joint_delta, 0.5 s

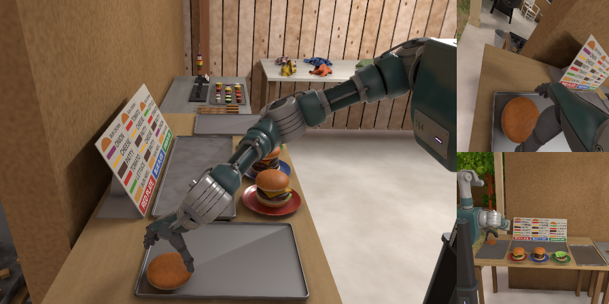R joints 64 5 -87 63 28 -84 100, 640 35 58, 1 -1 -100, 82 -57 1, 96, tips 15 -19 119, 21 113 120, 4 113 121, -12 113 118, -27 109 99. Torso joints 831. Base. Camera 505 677 639, 0 -90 -43, -100 -1 2

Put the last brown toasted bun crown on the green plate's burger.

R467462496416477541514500t500500500i500500500m500500500r500500500l499502498 B500500500
